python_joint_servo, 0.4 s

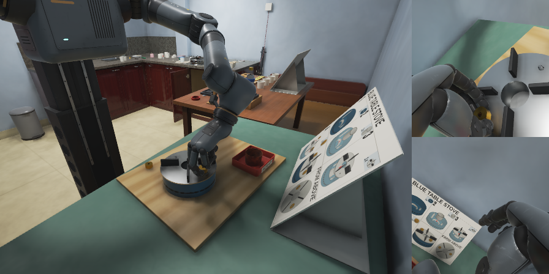R joints 111 35 -66 66 -103 90 -126, 597 69 558, 0 0 -100, 100 0 0, 96, tips 17 -13 122, 29 106 124, 6 107 125, -18 107 121. L joints 65 30 -78 71 111 -55 -68, 559 -14 86, 0 0 -100, 26 96 0, 15, tips 18 -31 123, 25 -63 125, 6 -63 123, -14 -43 57. Torso joints 779. Camera 823 -386 424, -50 73 -47, 83 56 -1
right.servo_j([1.930, 0.614, -1.151, 1.156, -1.799, 1.568, -2.198])
right.gripper.move(0.096)
right.move_thumb(0.017, -0.013, 0.122)
right.move_index(0.029, 0.106, 0.124)
right.move_middle(0.006, 0.107, 0.125)
right.move_ring(-0.018, 0.107, 0.121)
left.servo_j([1.143, 0.530, -1.356, 1.234, 1.937, -0.952, -1.180])
left.gripper.move(0.015)
left.move_thumb(0.018, -0.031, 0.123)
left.move_index(0.025, -0.063, 0.125)
left.move_middle(0.006, -0.063, 0.123)
left.move_ring(-0.014, -0.043, 0.057)
torso.move(0.779)

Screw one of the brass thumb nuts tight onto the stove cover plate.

right.servo_j([1.929, 0.613, -1.151, 1.152, -1.799, 1.567, -2.201])
left.servo_j([1.143, 0.492, -1.335, 1.167, 1.953, -1.018, -1.271])
left.gripper.move(0.019)
left.move_thumb(0.018, -0.028, 0.123)
left.move_index(0.025, -0.065, 0.125)
left.move_middle(0.006, -0.065, 0.124)
